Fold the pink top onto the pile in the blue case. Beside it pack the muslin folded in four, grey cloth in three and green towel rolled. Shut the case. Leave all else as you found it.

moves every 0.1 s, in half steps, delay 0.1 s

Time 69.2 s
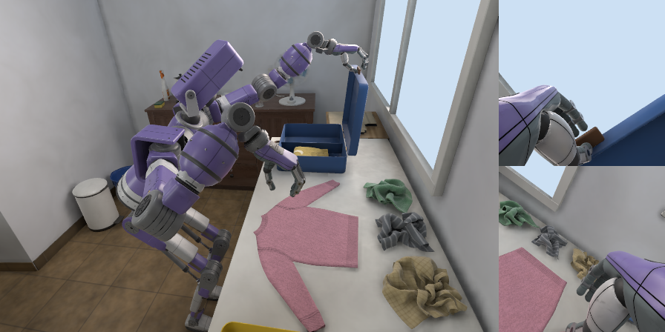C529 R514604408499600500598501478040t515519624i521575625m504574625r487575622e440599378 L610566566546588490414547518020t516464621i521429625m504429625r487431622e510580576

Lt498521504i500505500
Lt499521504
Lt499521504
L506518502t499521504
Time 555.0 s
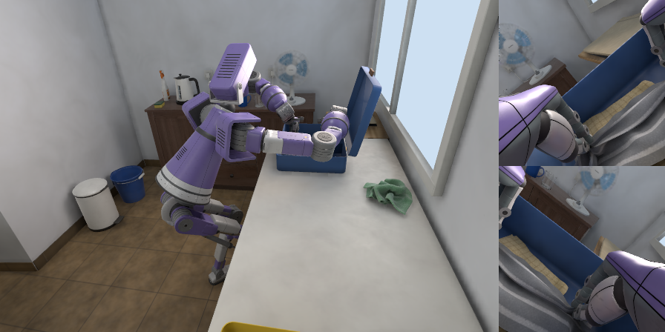C529 R593659600502599516512484598000t513541625i521551625m504551626r488547622e561623502 L550658611505599513461514409000t513457623i522452625m502450625r487453622e496588639

R501508504 L500510506
hold
L500500500
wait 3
R501500503t506533483i498482491m501490495r500502500 L499500502t506472485i497518491m503508496r500499500
R501500504502500501500t504516492i499495496m500500497r499508501 L501500503503498499500t504488494i498505497m502500498r500492501
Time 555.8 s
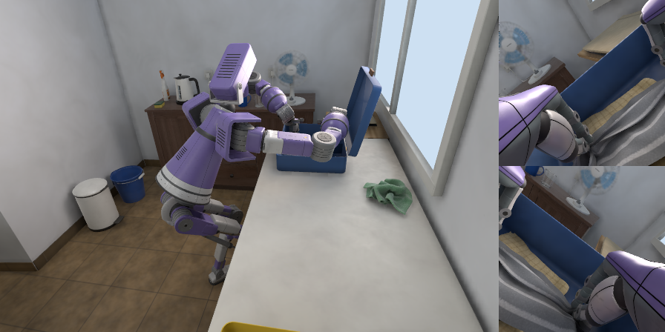C529 R593660601502599516512484598000t513541625i521551625m504551626r488547622e561623502 L550659612506599513461514409000t513457623i522452625m502450625r487453622e496589640

R500500506504500499500t502495499i500509500m500511500r500514500 L501498504505498497500t503507500i499489500m501489500r500487501
R500500506504502499500t502487500i500516501m500512499r500517501 L503498505507500498500t502515502i500484501m501488500r500485500
R500500508504502499500t503484501i500513500m500512500r500510499 L503498505508500496500t504517502i500483500m502488500
R499498510506502500500t500489501i500507500m500506500r500505500 L503500503508500496500t501511501i500491500m501493500r500494499
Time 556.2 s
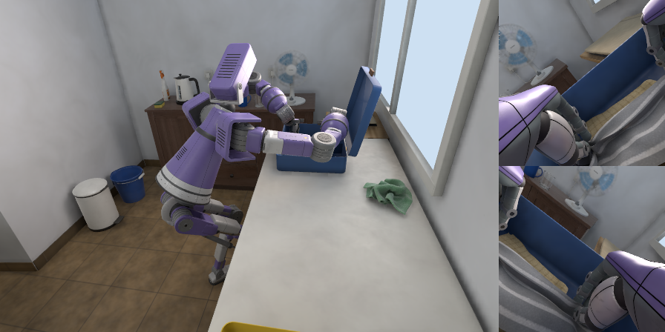C529 R593660602503598519513481597013t515534624i521563626m504562625r487563622e561624503 L550659613507598517462518409012t515466624i521439626m503439625r487438622e497589639

R500500508506500500500t500497501i500501500 L501500503508500496500t500503500i500498500m500498500
R500500506504500499500r500501500 L503500505507500498500
R500500506504500499500t500501500 L503500505507500498500
R500498506e501492498
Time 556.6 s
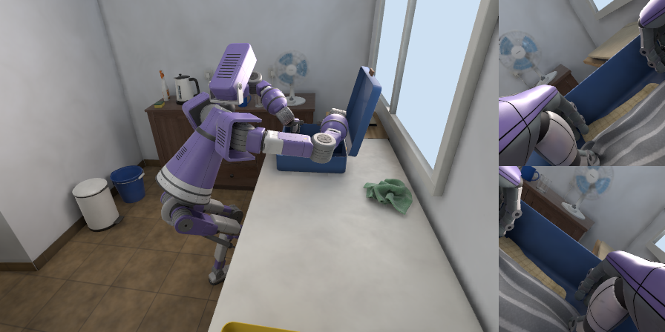C529 R593660604503598522513478597024t515528625i521566626m504566625r487566622e561625503 L551659614509597521463523410023t515472624i521434625m504435625r487435621e497589638

Re501494498 L500500500503500499500
hold
R500502500500502500500
R500500500
